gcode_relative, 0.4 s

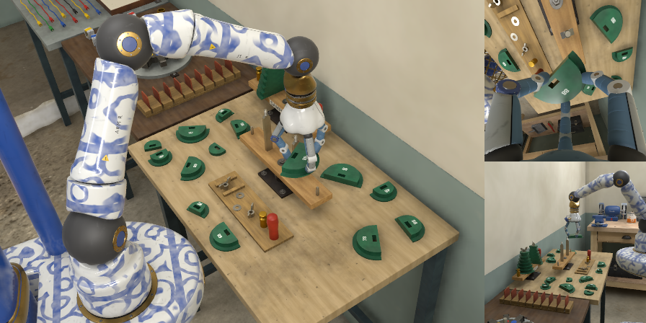R 496 170 188, 1 0 -100, 86 -50 1, 55, tips 0 -36 146, 30 18 146, -30 18 146. Base. Camera 242 -750 1040, 10 74 -67, 97 -21 -10

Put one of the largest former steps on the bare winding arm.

G91 G1 X16.6 Y40.1 Z25.6 A0.1 B0.2 C-24.5 S39.9
